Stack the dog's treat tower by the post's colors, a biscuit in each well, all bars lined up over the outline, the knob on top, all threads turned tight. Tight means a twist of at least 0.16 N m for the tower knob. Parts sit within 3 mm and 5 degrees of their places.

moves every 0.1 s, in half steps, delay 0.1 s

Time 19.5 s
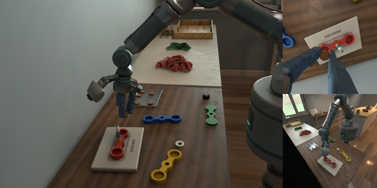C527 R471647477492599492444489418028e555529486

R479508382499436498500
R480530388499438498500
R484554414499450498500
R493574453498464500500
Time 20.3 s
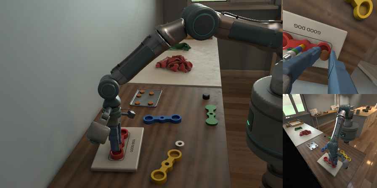C527 R466666455500599489489489401028e546551474

R503500503
R503496503
hold
hold
hold
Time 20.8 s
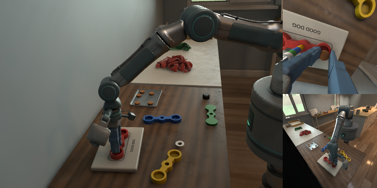C527 R466667455499599489489489401028e546551474

R505496503
R505496505
hold
hold
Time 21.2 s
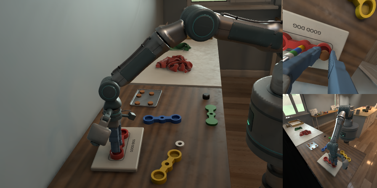C527 R466667456499599489489489401028e546551474

hold
R506506501
R507516504501498502500
R505520503
R502514500
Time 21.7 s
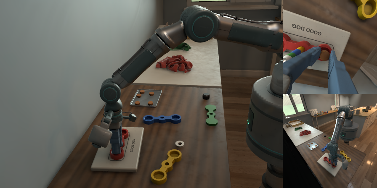C527 R467670456499599490490490401028e546552474

R502508500
hold
hold
R504498501500500500510
hold
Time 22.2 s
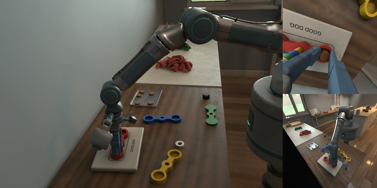C527 R467671456499599490490490401028e545553474

hold
hold
R503494503
R503482503500500500493
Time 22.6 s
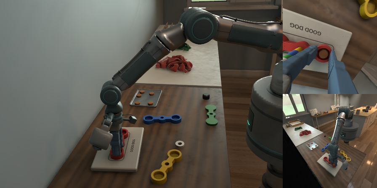C527 R467671456499599490490490401038e545553474

R502476500
hold
hold
hold
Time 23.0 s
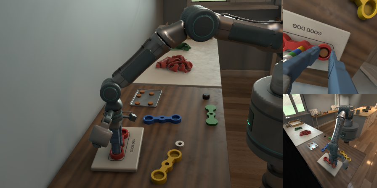C527 R467668456499599490490490401030e546551474

hold
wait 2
R503478503500502500505
R503456503500504500500
R503430505500508502500
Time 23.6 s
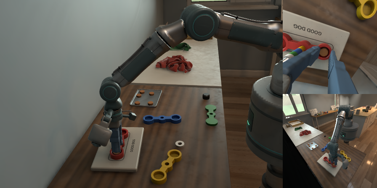C527 R467663456498599490488490401035e547548474

R505416512500510502500
R510410535500516502500
R516416561500522502500
R522440588501528504500
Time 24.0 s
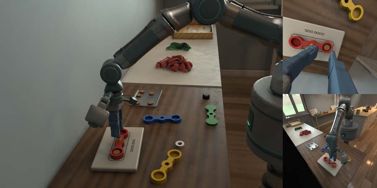C527 R468647463496599490478489403035e553534478

R525466601501532504500
R527486607501532504500
R527496611501532504500
R529504612501532504500
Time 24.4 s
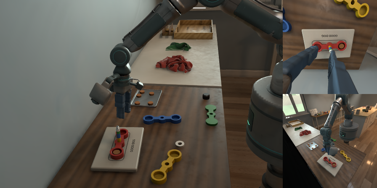C527 R474643488489599492453488412035e558525489

R529506610501532504500
R529510610503532505500
R527512611503532505500
R527514611503532505500
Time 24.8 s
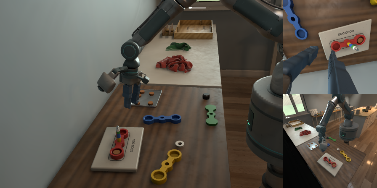C527 R479646511484599496434487426035e561522500

R529516610503532505500
R529516610502532507500
R529518610502532507500
R529518610503532505500
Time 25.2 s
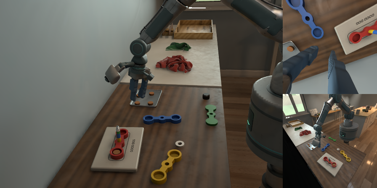C527 R485650535480598501419484443035e564522511

R529520608503532505500
R527520607503532505500
R527520607503532505500
R527522609502532507500
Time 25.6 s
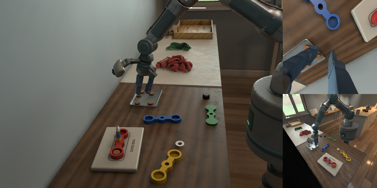C527 R490655555478597506410482461035e566525522

R527524607502530507500
R527524607505530505500
R528524606505532505500
R528526606504532507500
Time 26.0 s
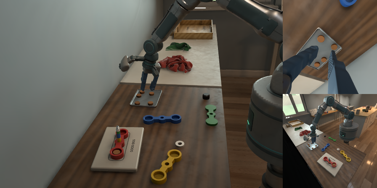C527 R495660578476596513404478482035e568531534

R528528604502530507500
R526530597503528505500
R521532581503526505500
R514534551503516505500
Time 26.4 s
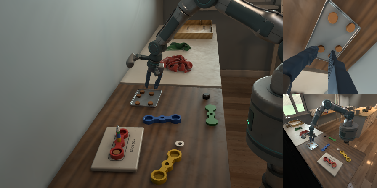C527 R501668600475595519404474504035e570539544

R507532522503508503500
R503518505
hold
R503496497500500500500
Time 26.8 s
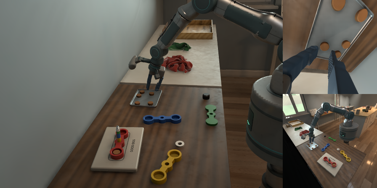C527 R501672602475594521404473506035e570543546

hold
R500498498
R500500498
R499510496
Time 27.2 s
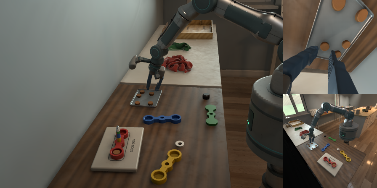C527 R501673602475595521404473506035e570543547

R499522496
R499528496
R501522496
R501510496
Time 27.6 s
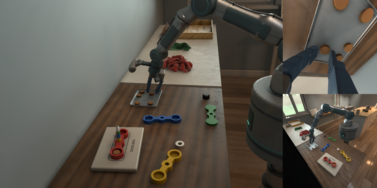C527 R501678602475595521404473506035e568547547

hold
hold
R502498499
hold
R501498496
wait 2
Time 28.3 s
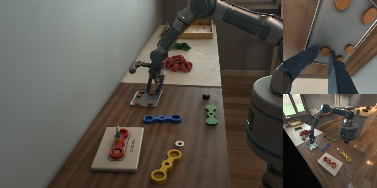C527 R501678601475595521404473506035e568548547

hold
R500498498500500500489
hold
hold
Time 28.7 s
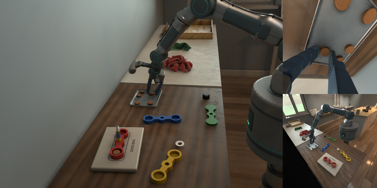C527 R501678601475595521404474506028e568548547

hold
R501490496
R501476496500498500495
R496464483500492498500
R489462458499484496500
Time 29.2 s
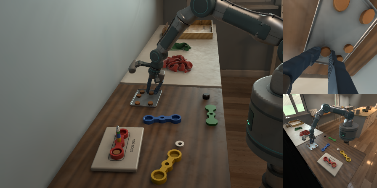C527 R501676601475595520404474504028e569545546

R480466429499474494500
R472470405498464491500
R467472391498458491500
R466476385498456491500
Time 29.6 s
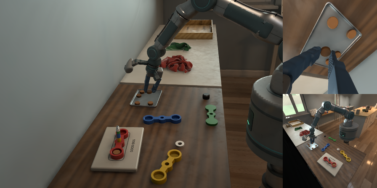C527 R496669585476596515404479484028e566538537

R466480385498456491500
R466482385496456491500
R466484385496456491500
R468484385498456491500
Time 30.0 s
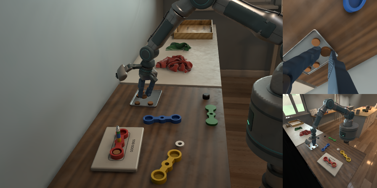C527 R488666561479598506413485454028e561535526

R468486385498456493500
R468486385496456493500
R466488385496456493500
R466490385498454493500
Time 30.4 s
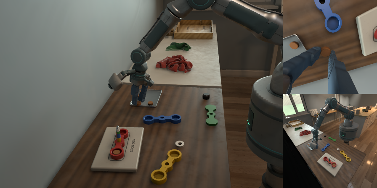C527 R480663534485599498434489425028e557534514

R468492385498454493500
R470494388496456493500
R467496389496456493500
R467496389496456493500
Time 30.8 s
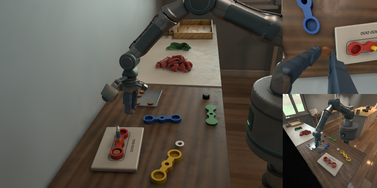C527 R474662513491599494458490410028e551539503

R472502394497458495500
R477506408497464495500
R483512434497474497500
R490520463496484499500
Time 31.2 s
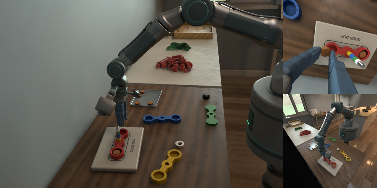C527 R467663492498600491485490402028e547546493

R498520483498492500500
hold
R502498500
hold
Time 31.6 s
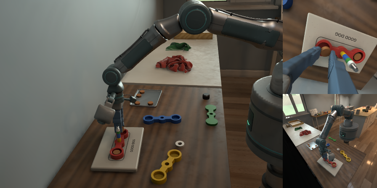C527 R466667488499599490491490401028e546549492

hold
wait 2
R503496503
hold
hold
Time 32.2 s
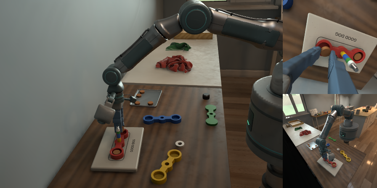C527 R466667488499599490491490401028e546549492

hold
R503506503
R505516505
R505520505
R503514503
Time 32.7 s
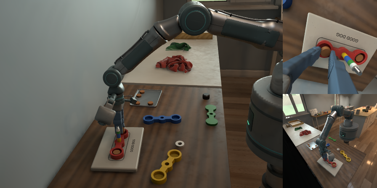C527 R467670489499599490491490401028e545551492

R502506500500498502500
hold
hold
R504498501500500500510
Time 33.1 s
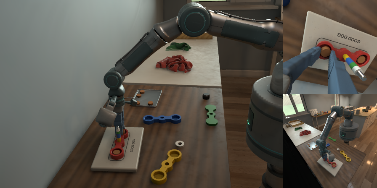C527 R467671489499599489491489401028e545552492

hold
hold
hold
R502498500
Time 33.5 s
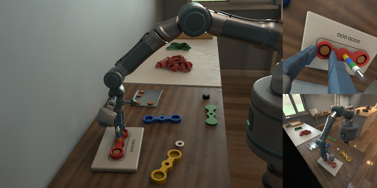C527 R467671489499599490491490401037e545551492

R502488500500500500493
R501478502
R501478502
R504490501
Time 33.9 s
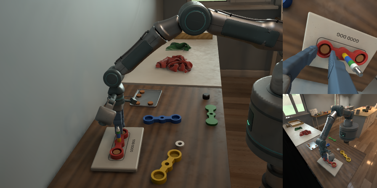C527 R467668489499599490491490401030e546550492

hold
hold
hold
hold
R504478501500498500522
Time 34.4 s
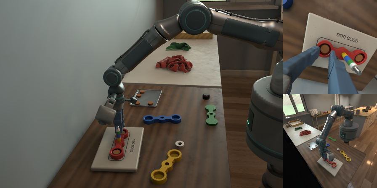C527 R467668489499599490491490401030e546550492

R504458501500496500500
R505430497500492500500
R514416491502484500500
R539420468503472503500
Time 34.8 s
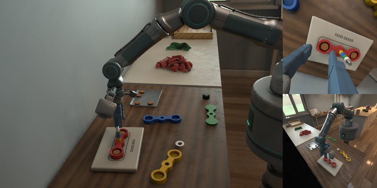C527 R468654488499600491501491400052e549541491

R567442444503460503500
R584476426504454501500
R591506423504452501500
R591526421504450501500
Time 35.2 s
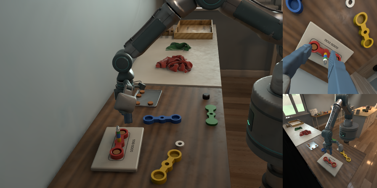C527 R486651472500600494534494406052e557526483

R591532423504450501500
R591536423504452501500
R589540423504452501500
R588544425504452501500
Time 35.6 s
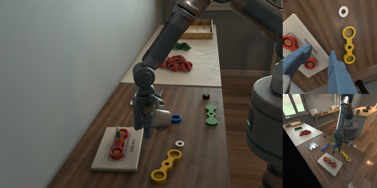C527 R504660455500600497565498424052e562521472

R585548428502454499500
R575548438502460499500
R562548449502466500500
R539544468500478500500
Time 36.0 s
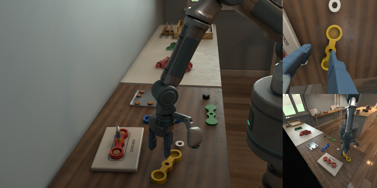C527 R519670443500600500584500446052e563523460

R518536486500490500500
R507520498
R504504501
hold
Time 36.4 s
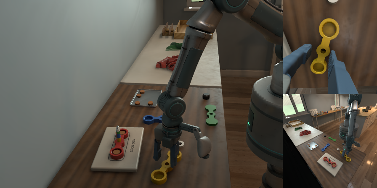C527 R520674442500600500585500448052e562526458

hold
R503512503
R503526505
R503532503
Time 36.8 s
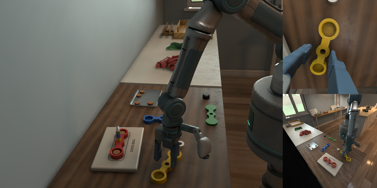C527 R520677442500600500585500448052e560529458

R502526500
R502514500
hold
hold
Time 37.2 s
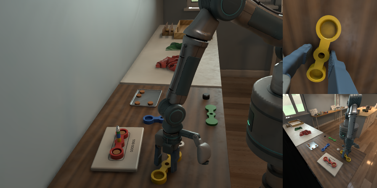C527 R520681442500600500585500447052e559532457

hold
R502498500500500500483
hold
hold
hold
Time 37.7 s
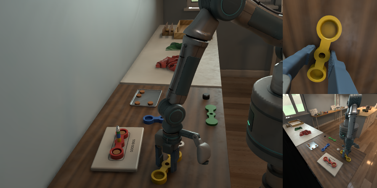C527 R520681442500600500585500447041e559532457

R504494501
R501480502500502500492
R499462504500508500500
R487442509500528500500
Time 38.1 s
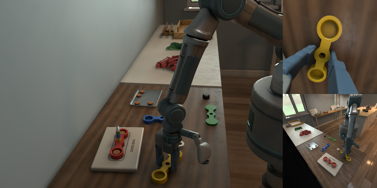C527 R519678443500600500584500445041e560529458

R475428519500550500500
R454422530500572500500
R439424539500586500500
R432432543500592500500
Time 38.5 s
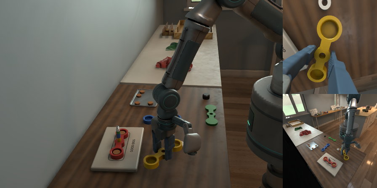C527 R510663448501600499548499412041e563522464

R431438545501594502500
R431446547501594502500
R429450547501594502500
R427456546502594500500
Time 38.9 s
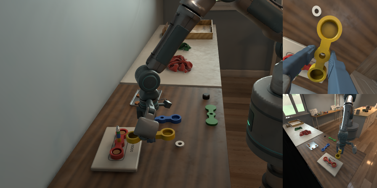C527 R497653456500600499489499401041e562521471

R427460546502594500500
R429464547501594502500
R429466547501594504500
R429474547501594502500
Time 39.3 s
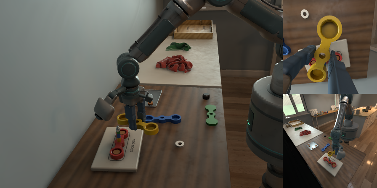C527 R481645466500600500428500431041e557526477

R427484546500592502500
R432500543501588502500
R444514538501578502500
R465528526501554502500
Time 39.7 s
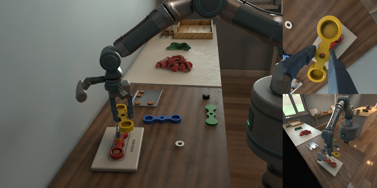C527 R466644475500600500400500490041e550538482

R485532513500530502500
R497520503500512502500
R502506500500504500500
hold
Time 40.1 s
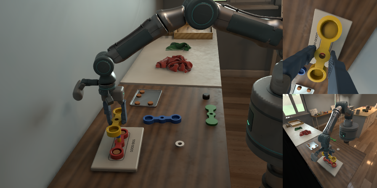C527 R462649478500600500401500511041e548543482

hold
R504512501
R504526501
R504530501
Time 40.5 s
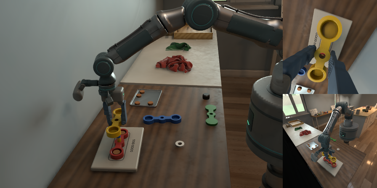C527 R462653478500600500401500511041e547545482

R504524501
R504526501
R504534501
R504548501
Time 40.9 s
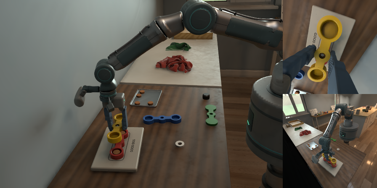C527 R462658478500600500401500511041e546549482

R504554501
R504548501
R504534501
R504516501
